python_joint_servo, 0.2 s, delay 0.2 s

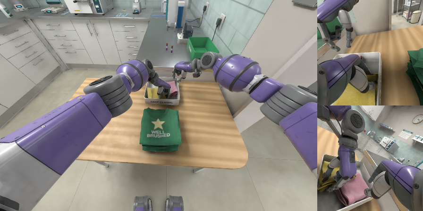R joints 92 33 -71 65 90 -39 -26, 681 -109 913, 17 17 -97, 69 69 24, 10, tips 15 29 124, 15 65 126, 7 43 74, -10 40 66. L joints 96 -7 -73 11 102 -67 -53, 598 -34 825, -30 -1 -95, -41 90 11, 6, tips 16 -32 124, 15 -63 126, 7 -44 72, -10 -40 63. Torso joints 435. Base. Head 0 52. Camera 160 0 1311, 62 0 -78, 0 -100 0
right.servo_j([1.613, 0.576, -1.231, 1.131, 1.565, -0.684, -0.452])
right.gripper.move(0.010)
right.move_thumb(0.015, 0.029, 0.124)
right.move_index(0.015, 0.065, 0.126)
right.move_middle(0.007, 0.043, 0.074)
right.move_ring(-0.010, 0.040, 0.066)
left.servo_j([1.678, -0.117, -1.273, 0.193, 1.783, -1.165, -0.927])
left.gripper.move(0.006)
left.move_thumb(0.016, -0.032, 0.124)
left.move_index(0.015, -0.063, 0.126)
left.move_middle(0.007, -0.044, 0.072)
left.move_ring(-0.010, -0.040, 0.063)
torso.move(0.435)
base.move(0.000, 0.000, 0.000)
head.move(-0.002, 0.902)

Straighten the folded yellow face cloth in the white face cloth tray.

right.servo_j([1.610, 0.574, -1.230, 1.126, 1.568, -0.683, -0.457])
right.move_index(0.015, 0.064, 0.126)
right.move_middle(0.006, 0.043, 0.074)
right.move_ring(-0.010, 0.040, 0.065)
left.servo_j([1.706, -0.104, -1.550, 0.235, 2.021, -1.128, -0.925])
left.move_thumb(0.015, -0.032, 0.124)
left.move_index(0.016, -0.063, 0.125)
left.move_middle(0.006, -0.044, 0.072)
left.move_ring(-0.010, -0.040, 0.065)
torso.move(0.436)
